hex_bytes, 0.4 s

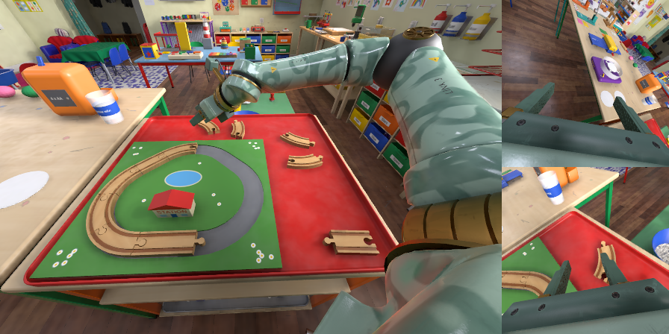R -152 253 475, -68 61 40, 51 0 86, 56. L -466 41 -253, -74 50 45, 33 -32 89, 110. Base. Head -40 45. Camera 1066, 0 70 71, 100 0 0

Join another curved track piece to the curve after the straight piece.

7B396984A5868239D97DE800800800800800800000800800800800800
